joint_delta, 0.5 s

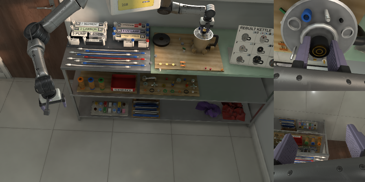R joints 33 62 -36 82 67 -87 8, 490 -539 365, 0 0 -100, 0 -100 0, 94. L joints -33 2 72 101 32 -91 96, -47 589 204, 0 1 -100, 29 96 1, 34. Torso joints 694. Base. Camera 1278 -337 1456, -57 17 -80, 26 97 2

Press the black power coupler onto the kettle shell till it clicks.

L504500496486495512495494 B500500500
